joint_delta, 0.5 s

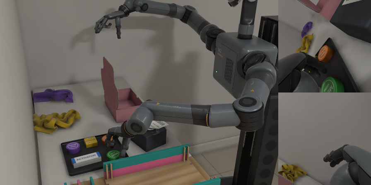R joints 80 99 -60 106 102 -44 23, 637 -314 380, 28 27 -92, 92 19 34, 96, tips 17 -13 122, 29 106 123, 6 107 125, -13 40 67. L joints 50 68 -56 94 93 -40 -48, 663 242 39, 33 6 -94, -34 94 -6, 78, tips 17 0 124, 28 -93 125, 6 -95 124, -13 -40 67. Torso joints 588. Base. Camera 723 1223 736, -14 -90 -41, -99 16 0

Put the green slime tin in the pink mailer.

R500500500499501500499500t500500500i500500500m500500500r500500501 L489489493489493514491491t500500500i499510500m500510500r500500500 B500500500
